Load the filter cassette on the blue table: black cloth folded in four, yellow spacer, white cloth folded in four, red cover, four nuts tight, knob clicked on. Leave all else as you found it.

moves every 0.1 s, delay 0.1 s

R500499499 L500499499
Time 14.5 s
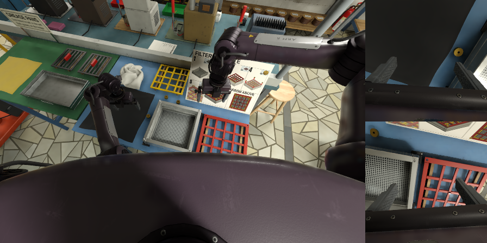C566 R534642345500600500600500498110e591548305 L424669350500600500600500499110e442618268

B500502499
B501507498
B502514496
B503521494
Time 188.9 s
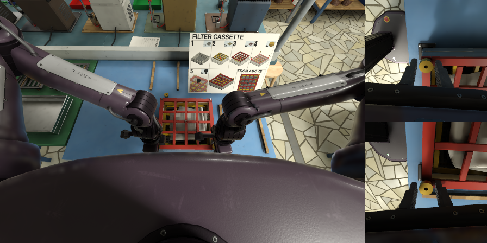C566 R534650290500600500478500598033e602553298 L472650291500600499500501600033e411542310

R500500499500446500500 L500500499500445500500
R500500499500446500500e496491503 L500500499500446500500
R500499499500445500500 L500500499500446500500
R500499499500445500500 L500499499500446500500
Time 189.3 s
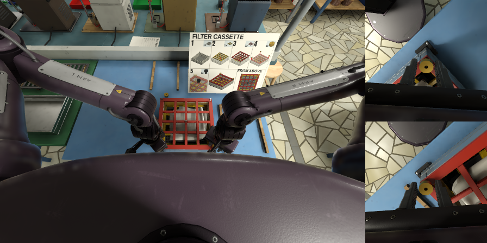C566 R534650290500600500414500550033e600550299 L472650291500600500426500568033e409547309

R499500499500446500500 L499499499500445500500e495508497
R499500499501446500500e494491504 L500500499500445500500
R500499499501446500500 L500500499500446500500
R500499499500445500500 L500499499500446501500
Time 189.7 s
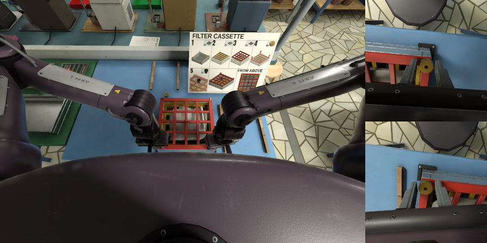C566 R534649290500600500405500470033e598546301 L472649291501600500400501491033e407550307

R500500498499445500500 L500500499500446501500
R500500499500446500500e501501499 L500500499500445500500e497507497
R500499499500446500500 L500500499500445500500e501498500
R500499499500445500500 L500499499500446500500e503495501
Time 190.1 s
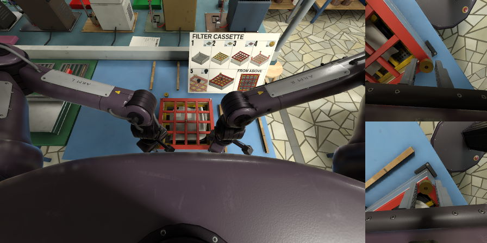C566 R534650290500600500457500410033e597544301 L472650291500600500440500420033e405555306

R500500499500445500500e500500500 L500499499500446500500
R500500499500446500500e505505497 L500500498500445500500
R500500499500446500500 L500500498500445500500e503496501
R500499499500446500500 L500500499500446500500
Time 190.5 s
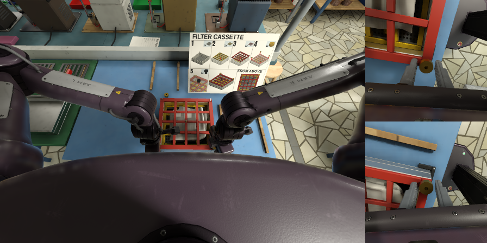C566 R534650290500600500538500407033e597544302 L472650291500600500518500402033e405555306

R500499499500446500500 L500499500500446500500e500501499
R500499499500445500500 L499499499500446500500
R499500499500449500500 L500499499500449500500
R500500499500469500500 L500500498500468500500
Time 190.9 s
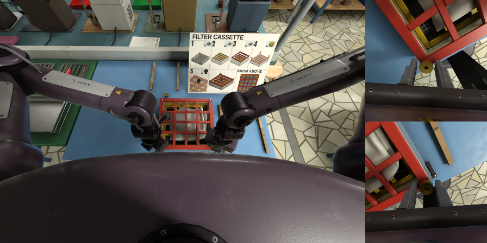C566 R534650290500600500594500465033e595541303 L472650291500600500584500446033e405555306

R500499499500489500500
hold
R500500499500500500483 L500500499500500500483
hold
